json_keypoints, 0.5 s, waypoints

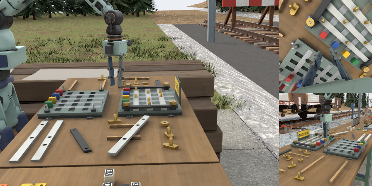R 585 -163 93, 0 -2 -100, 81 -58 1, 34. Base. Camera 675 -1828 439, 1 97 -24, 100 -1 -2
{"arm": {"points": [585.2, -160.7, 212.7, 562.9, -147.2, 92.5, 606.5, -178.5, 92.9]}, "base": [0.0, 0.0, 0.000]}

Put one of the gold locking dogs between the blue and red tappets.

{"arm": {"points": [639.6, 34.5, 211.8, 612.8, 34.7, 91.8, 666.1, 29.4, 91.8]}, "base": [-0.3, 0.1, 0.000]}
